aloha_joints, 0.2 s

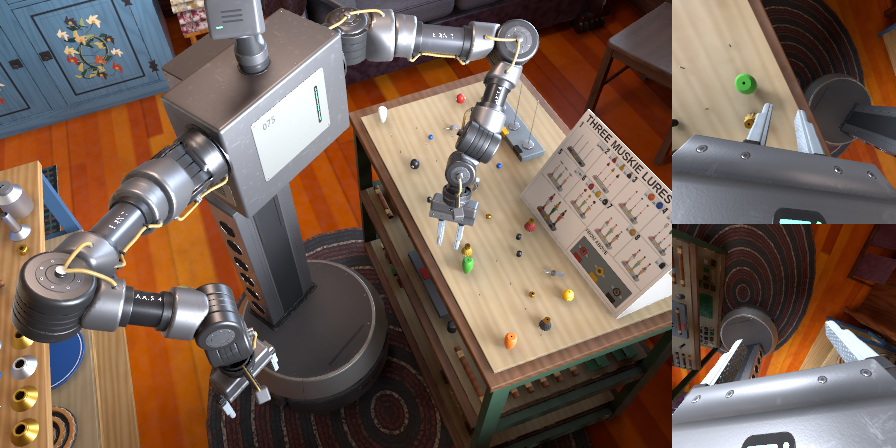R joints -41 123 20 131 -56 3 149, 366 -430 241, 0 0 -100, 0 -100 0, 110. L joints 83 42 -121 119 -36 -21 -96, 424 184 79, 13 -36 -92, -94 -34 0, 32. Torso joints 806. Base. Camera 857 -604 1355, -44 41 -80, 76 64 -9
[1.445, 0.729, -2.118, 2.072, -0.620, -0.358, -1.680, 0.29, -0.707, 2.140, 0.358, 2.287, -0.977, 0.056, 2.604, 1.00, 0.806, 0.000, 0.000, 0.000]

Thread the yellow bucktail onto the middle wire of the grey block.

[1.445, 0.729, -2.118, 2.072, -0.620, -0.359, -1.680, 0.29, -0.707, 2.140, 0.358, 2.287, -0.977, 0.057, 2.604, 1.00, 0.806, 0.000, 0.000, 0.000]
